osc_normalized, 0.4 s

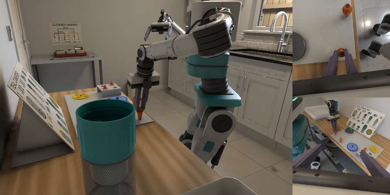R 314 -262 336, 19 85 -48, 97 -24 -4, 128. L 358 258 73, 14 -21 -97, -84 -54 0, 20. Camera 261 1101 429, 8 -94 -34, -100 -9 1

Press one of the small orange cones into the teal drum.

[0.000, 0.000, 0.000, 0.000, 0.000, 0.000, -1.00, -0.002, 0.001, 0.074, 0.000, 0.000, 0.000, 1.00]
